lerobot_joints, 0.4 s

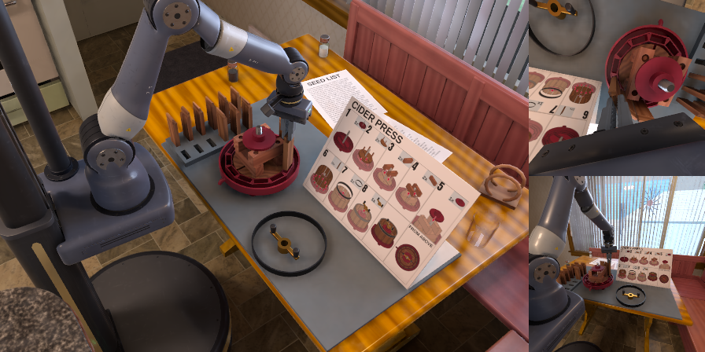R joints 7 37 86 0 57 137, 517 -59 942, 0 0 -100, -58 82 0, 7. Torso joints 513. Base. Camera -15 -916 1862, 32 60 -73, 88 -48 0
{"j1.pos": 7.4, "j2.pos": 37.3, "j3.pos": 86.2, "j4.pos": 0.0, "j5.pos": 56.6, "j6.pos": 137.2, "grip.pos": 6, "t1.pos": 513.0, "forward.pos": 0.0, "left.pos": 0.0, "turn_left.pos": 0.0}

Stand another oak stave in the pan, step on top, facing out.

{"j1.pos": 7.4, "j2.pos": 38.1, "j3.pos": 86.4, "j4.pos": 0.1, "j5.pos": 55.5, "j6.pos": 137.2, "grip.pos": 0, "t1.pos": 513.1, "forward.pos": -0.2, "left.pos": 0.1, "turn_left.pos": 0.0}
